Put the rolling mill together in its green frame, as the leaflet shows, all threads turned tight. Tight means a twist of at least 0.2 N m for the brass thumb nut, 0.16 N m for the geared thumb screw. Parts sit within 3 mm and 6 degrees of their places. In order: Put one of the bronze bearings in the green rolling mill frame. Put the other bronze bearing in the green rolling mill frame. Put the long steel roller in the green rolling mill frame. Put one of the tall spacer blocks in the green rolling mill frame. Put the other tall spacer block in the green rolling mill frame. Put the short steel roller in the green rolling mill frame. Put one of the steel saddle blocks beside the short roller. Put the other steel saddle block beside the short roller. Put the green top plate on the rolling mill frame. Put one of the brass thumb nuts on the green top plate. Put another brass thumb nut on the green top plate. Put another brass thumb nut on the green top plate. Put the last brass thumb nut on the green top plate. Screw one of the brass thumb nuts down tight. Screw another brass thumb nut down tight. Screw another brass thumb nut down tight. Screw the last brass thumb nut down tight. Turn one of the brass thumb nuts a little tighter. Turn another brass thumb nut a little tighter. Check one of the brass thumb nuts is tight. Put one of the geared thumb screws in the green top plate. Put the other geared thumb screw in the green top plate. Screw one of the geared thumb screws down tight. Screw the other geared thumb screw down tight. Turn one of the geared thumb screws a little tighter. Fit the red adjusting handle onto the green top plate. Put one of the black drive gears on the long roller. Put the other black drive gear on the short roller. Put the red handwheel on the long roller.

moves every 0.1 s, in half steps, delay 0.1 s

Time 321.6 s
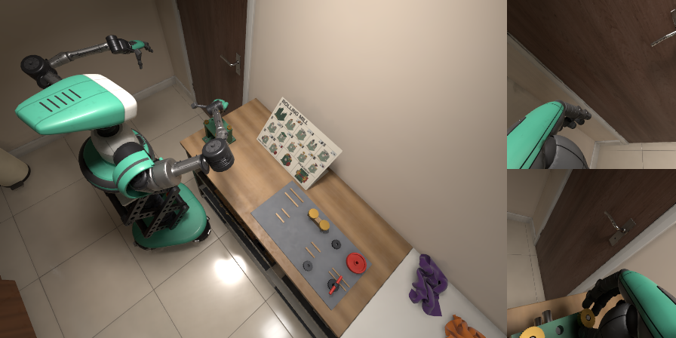C563 R471759463501600508508492599019t513529625i524564625m506562625r490540566l479539559e483687356 L367732533507598521467522408096t515512623i521394624m504394625r487393622l472396602e280700461

R503502503490500501500m499484492r500500497l501500497
R501498501490500501500t505534486m499484492r500500497l500500498
R501498501l500500498
Rr500500497l500500498
hold
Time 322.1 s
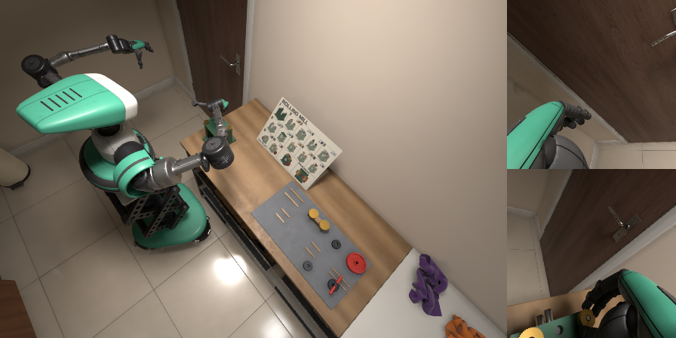C563 R471759463501600502508498600016t513530625i524562625m506560625r490540561l479540555e483687358 L368733533507598520467521408096t515512623i521394624m504394625r487393622l472396602e280700461

Rr500501497l500501498
hold
hold
R502498496500504500500r500501499l500501498
R500500489500508500500
R499500482500510500500
